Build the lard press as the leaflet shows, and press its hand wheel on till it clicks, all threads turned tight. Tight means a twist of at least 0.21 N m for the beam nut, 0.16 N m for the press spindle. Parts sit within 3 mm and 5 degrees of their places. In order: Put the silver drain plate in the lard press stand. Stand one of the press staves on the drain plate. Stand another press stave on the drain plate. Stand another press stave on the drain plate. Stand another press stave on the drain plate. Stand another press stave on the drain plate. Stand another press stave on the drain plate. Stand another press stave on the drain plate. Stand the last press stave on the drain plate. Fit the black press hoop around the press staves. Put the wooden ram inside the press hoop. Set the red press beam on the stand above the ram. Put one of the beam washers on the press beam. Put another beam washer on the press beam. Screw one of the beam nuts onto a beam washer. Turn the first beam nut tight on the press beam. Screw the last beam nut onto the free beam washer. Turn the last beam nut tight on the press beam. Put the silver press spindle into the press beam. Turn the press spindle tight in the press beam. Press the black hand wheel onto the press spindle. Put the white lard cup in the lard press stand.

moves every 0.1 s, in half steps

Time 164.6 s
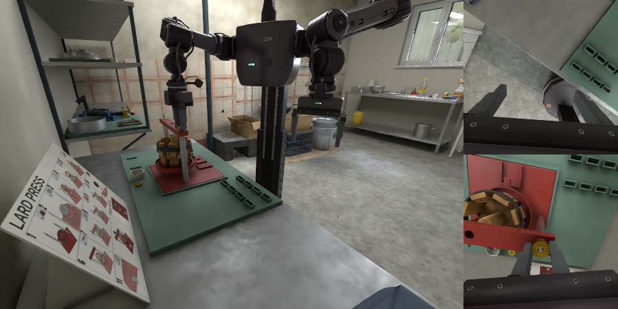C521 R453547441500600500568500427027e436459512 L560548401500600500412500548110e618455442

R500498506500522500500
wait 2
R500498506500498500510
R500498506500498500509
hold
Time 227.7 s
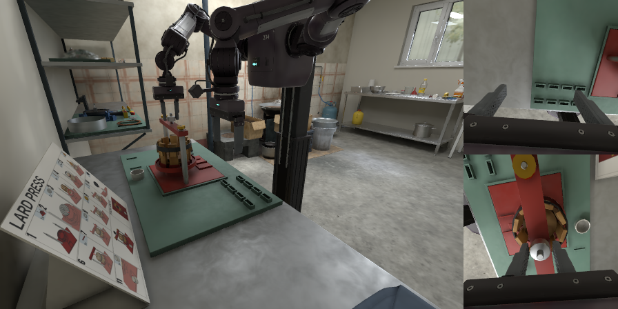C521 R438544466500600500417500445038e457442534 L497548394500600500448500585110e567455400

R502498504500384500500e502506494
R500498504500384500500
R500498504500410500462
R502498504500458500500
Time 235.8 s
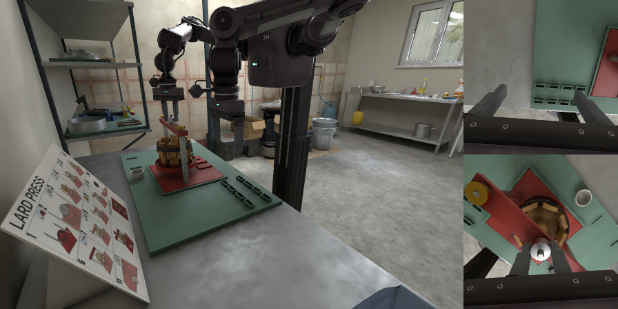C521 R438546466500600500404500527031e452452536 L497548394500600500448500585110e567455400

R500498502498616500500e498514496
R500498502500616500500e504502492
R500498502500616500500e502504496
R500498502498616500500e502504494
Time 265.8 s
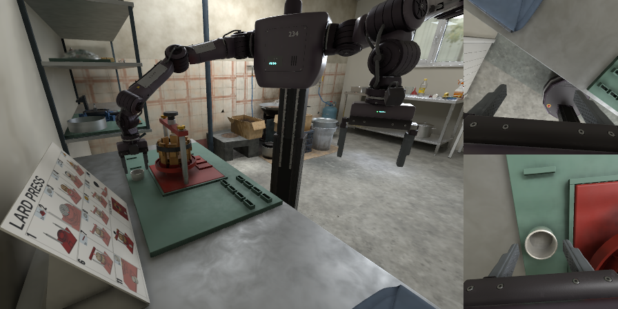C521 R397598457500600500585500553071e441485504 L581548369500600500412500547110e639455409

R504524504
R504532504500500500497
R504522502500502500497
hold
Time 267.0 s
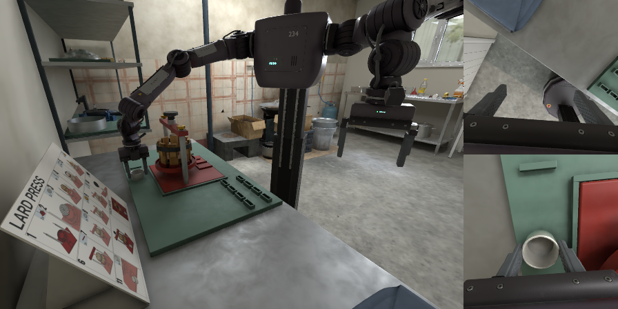C521 R397604457500600500585500552056e444490501 L581548368500600500412500547110e639455409

R502496502498500500497
hold
R502498504500500500497
hold
R504496502500500500497
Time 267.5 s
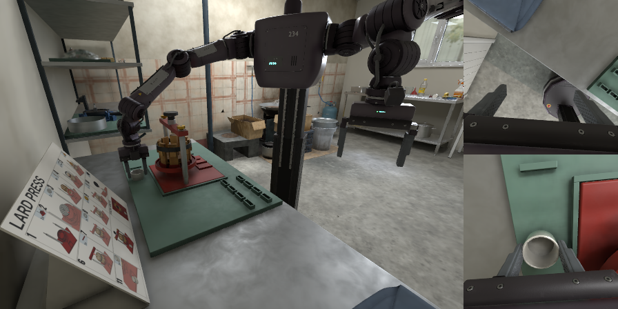C521 R397603457500600500585500552054e443490501 L581548369500600500412500547110e639455409

R504490502500500500497
R502460502500500500497
R502424504500500500497
R502394504500500500497
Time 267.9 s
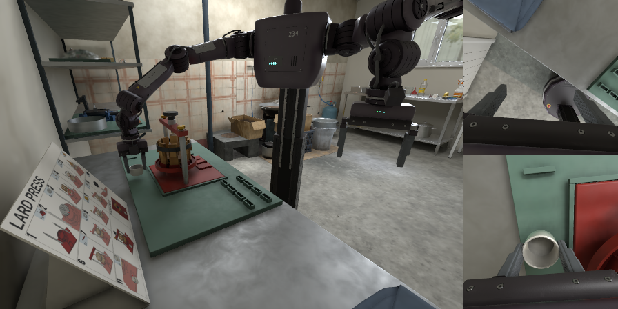C521 R397595457500600500585500553054e440484505 L581548368500600500412500547110e639455409

R502380504500500500497
R504372504500500500497
R504372502500500500497
R504372500502500500497
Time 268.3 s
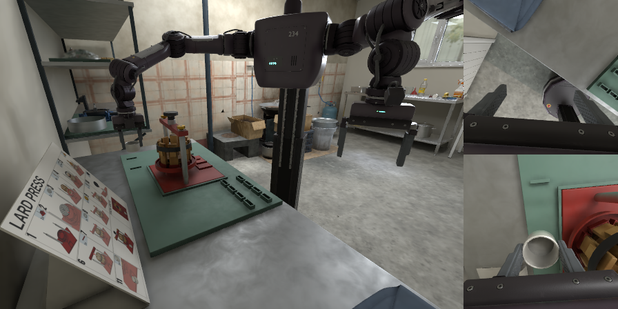C521 R397567457499600499585501553054e436469516 L581548369500600500412500547110e639455409

R508374498502500498497e502446506
R523380483500500498497e506448498
R545390468500502500497e509450486
R568408455502506500497e515448471
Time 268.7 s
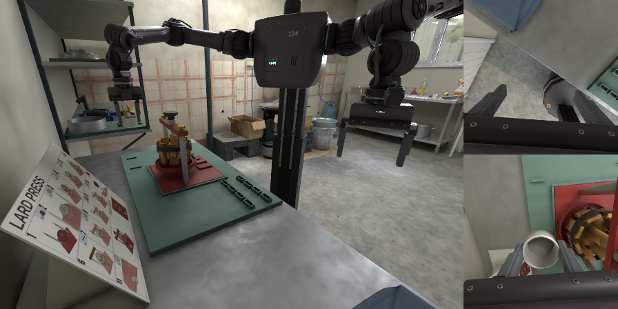C521 R402541454500600499585501552054e437457518 L580548369500600500412500547110e638455409

R584426444502508500497e520444463
R597446441500512500500e520452461
R608460445500520500500e522458465
R616478461500530498500e517472471
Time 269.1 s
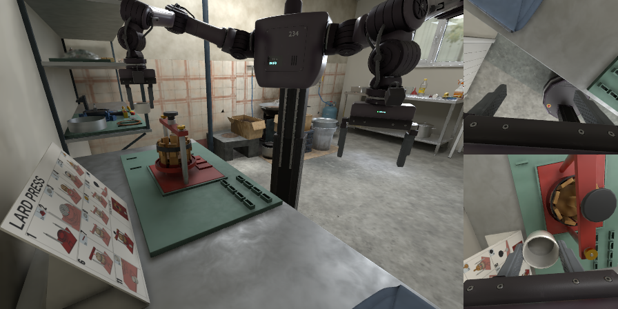C521 R423529441499600500590501543054e441446512 L581548368500600500412500547110e638455409

R621492478500540498500e513478481
R618508507500552498500e504490500
R614522535500562498500e493510516
R599534564498568498500e482526539
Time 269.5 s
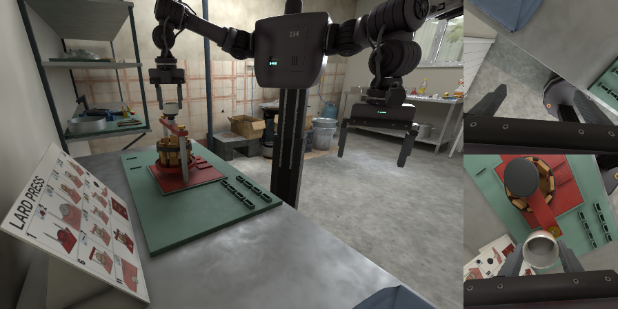C521 R446529440499600500599500512054e442444514 L581548368500600500412500547110e639455409

R580544584500570498500
R563550597500568498500
R547554604500564498500
R537558606500560498500e489544573
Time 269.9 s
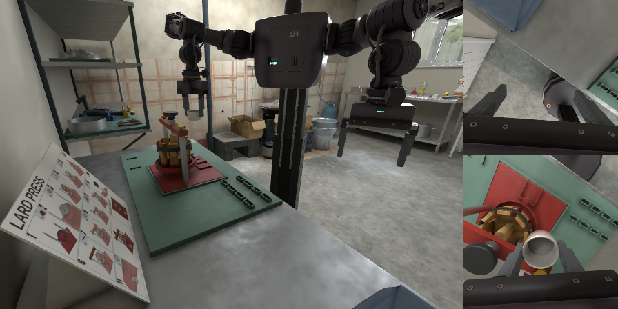C521 R464541462500600500590500456054e437453528 L581548368500600500412500547110e638455409

R531564605500556500500
R524574597500550500500
R518586585500542500500
R508598554500526500500
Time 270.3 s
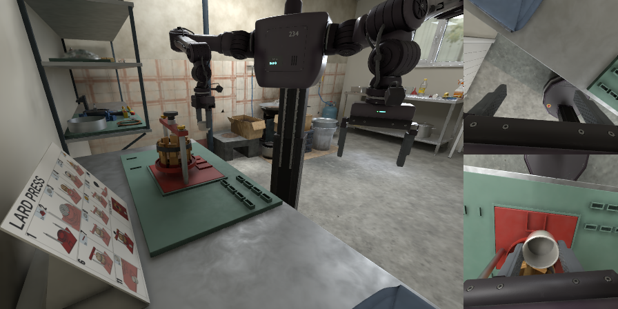C521 R469558483500600499567500425054e436465544 L581548369500600500412500547110e638455409

R503612522e493536482
R500618504e492546462 Le496500498
R500618500500500500497e496558464
R502602502500500500497e499556470
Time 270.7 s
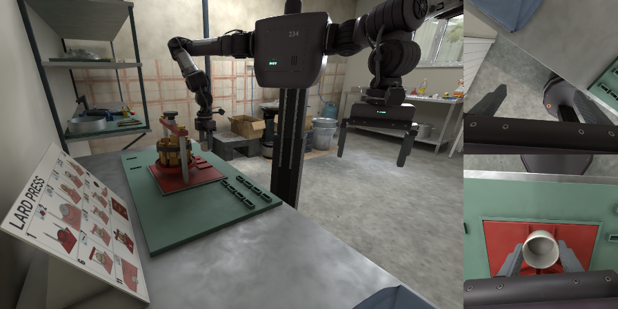C521 R469584486500600501563501422054e435475539 L581548368500600500412500547110e638455409

R502576502498500500497e501542478
R502540500498500500497
R502512500498500500497
R502500500498500500497
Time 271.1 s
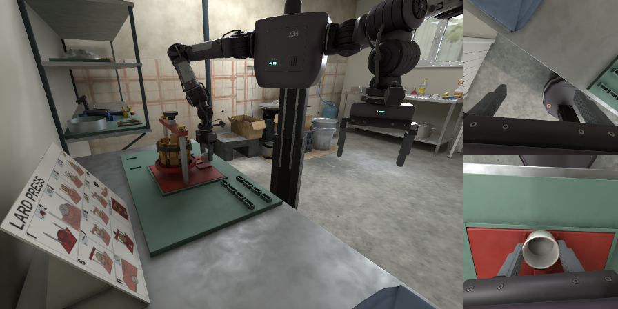C521 R469595486500600500563500422054e436481536 L581548369500600500412500547110e638455409

R500498502500500500497
R500498502500498500497
R500498500500500500497
R502498502500500500500
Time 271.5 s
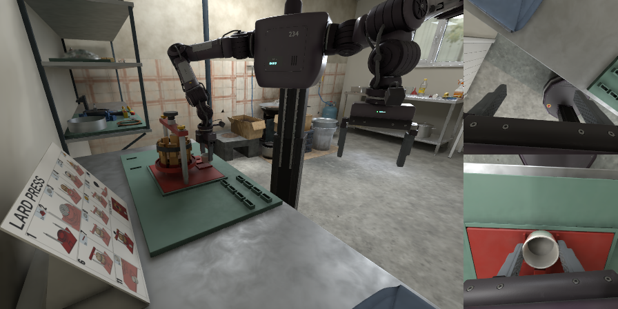C521 R469595486500600500563500422054e436481536 L581548368500600500412500547110e638455409

hold
hold
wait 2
R500500500
hold
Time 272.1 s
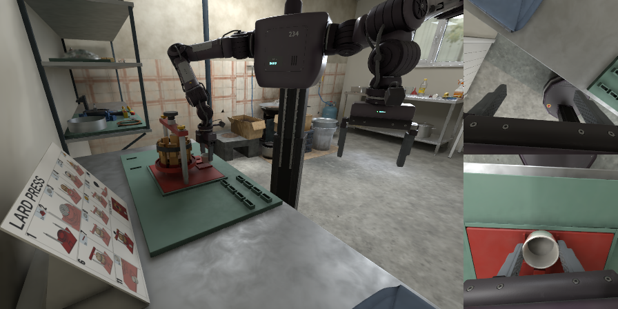C521 R469595486500600500563500423054e436481536 L581548369500600500412500547110e638455409

hold
hold
R498508502
R498516500
R500520502
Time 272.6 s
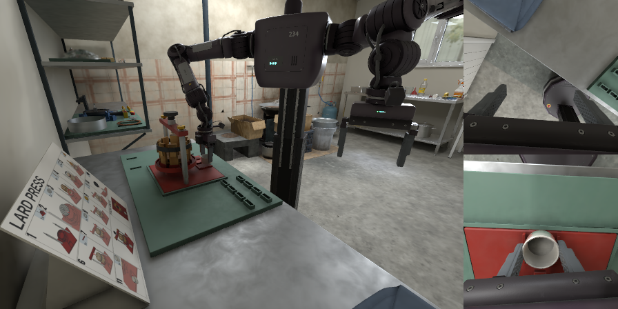C521 R469597485500600500563500423054e436482535 L581548369500600500412500547110e638455409

R498518500
R492512496
R488504495
R484500493
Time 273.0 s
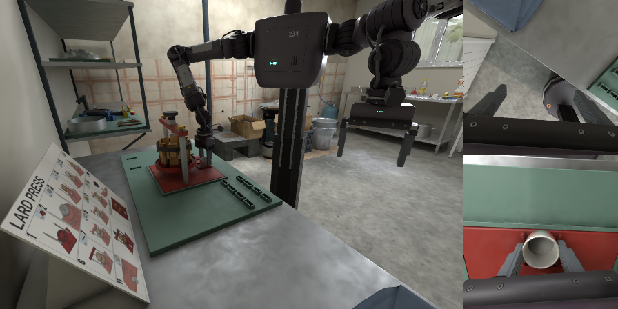C521 R467600485500600500563500423054e436483534 L581548368500600500412500547110e638455409

R484498491
R492500494498500500497
R498502500
R500500502500500500500
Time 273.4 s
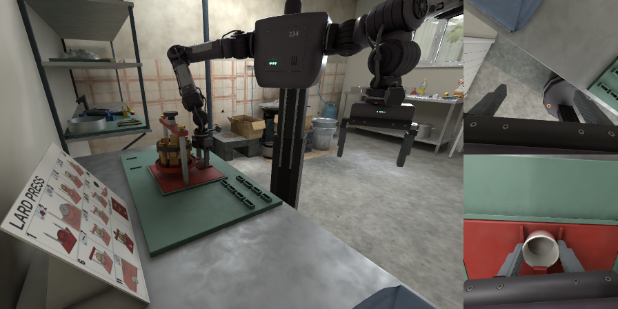C521 R465600483500600499563499423054e436483534 L581548368500600500412500547110e638455409

hold
R502500502
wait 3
R502500502500500500514
hold
hold
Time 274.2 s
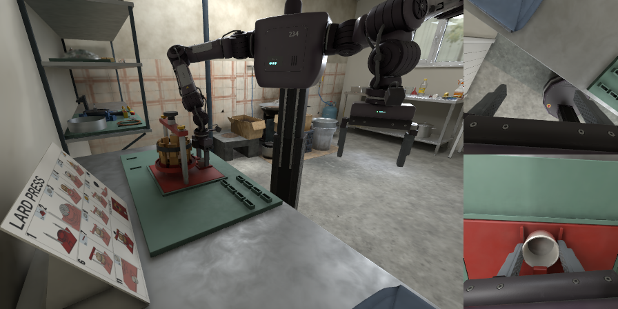C521 R465600483500600500563500423054e436483533 L581548368500600500412500547110e638455409

hold
hold
hold
hold
hold
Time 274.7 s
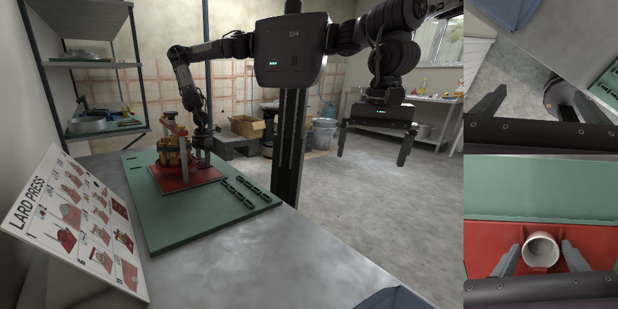C521 R465601483500600500563500423068e436483533 L581548369500600500412500547110e638455409

R500480502
R500448502
R506418506
R517398511
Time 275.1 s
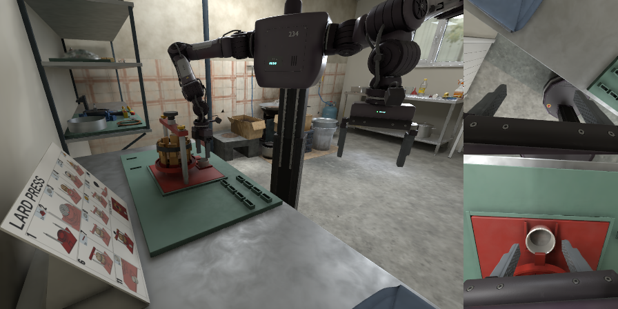C521 R466587484500600499563500423068e436479539 L581548368500600500412500547110e638455409

R533396523
R554408534
R562432539
R558460537e500490500
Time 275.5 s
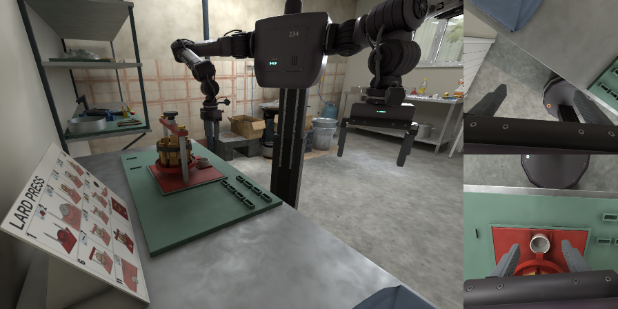C521 R477569491500600499563500423068e437475547 L581548369500600500412500547110e638455409

R541482526
R519494511
hold
hold
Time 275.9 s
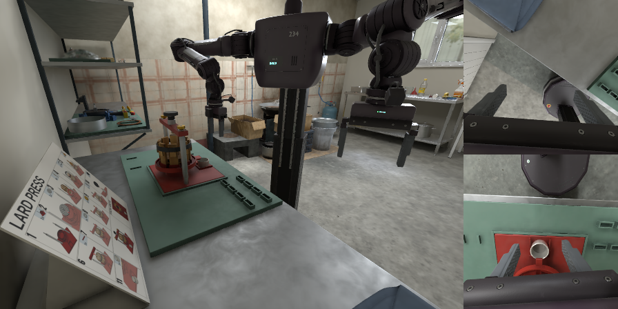C521 R481568493500600500563500423068e437474546 L581548368500600500412500547110e638455409

hold
hold
hold
hold
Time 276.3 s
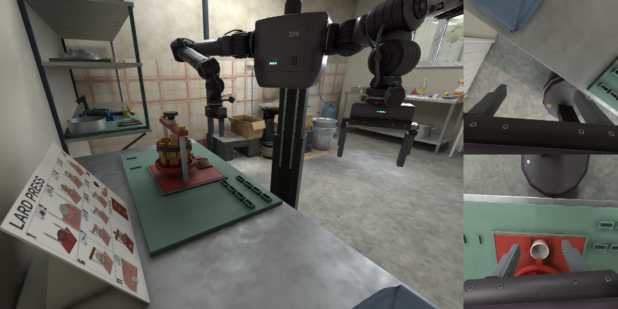C521 R481568493500600500563500423068e437474546 L581548369500600500412500547110e638455409

hold
hold
hold
hold
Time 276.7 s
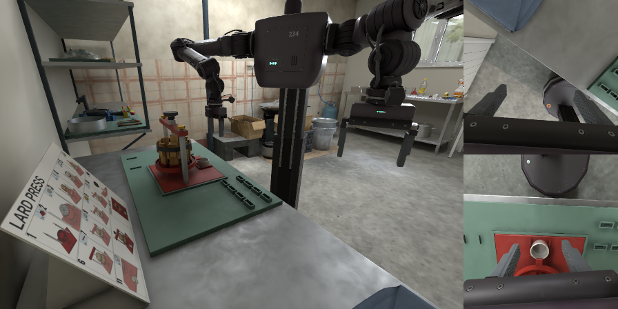C521 R481568493500600500563500423068e437474546 L581548368500600500412500547110e638455409

done
